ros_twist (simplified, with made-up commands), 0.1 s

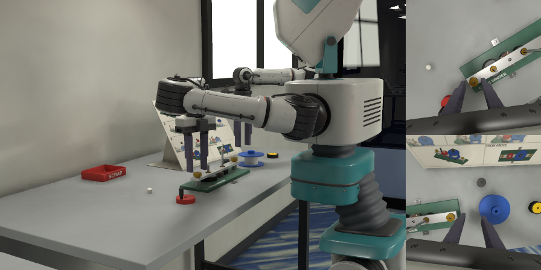R 462 -185 100, 0 0 -100, -21 -98 0, 44. L 433 151 74, 0 0 -100, -31 -95 0, 44. Base. Camera -409 1271 394, 58 -80 -15, -81 -59 -2

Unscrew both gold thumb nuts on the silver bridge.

right_twist: {linear: {x: -0.005, y: 0.069, z: -0.006}, angular: {x: 0.00, y: -0.01, z: -0.70}}
right_gripper: {position: 0.044}
left_twist: {linear: {x: 0.000, y: 0.000, z: 0.000}, angular: {x: 0.00, y: 0.00, z: 0.00}}
left_gripper: {position: 0.044}
cmd_vel: {linear: {x: 0.000, y: 0.000}, angular: {z: 0.00}}
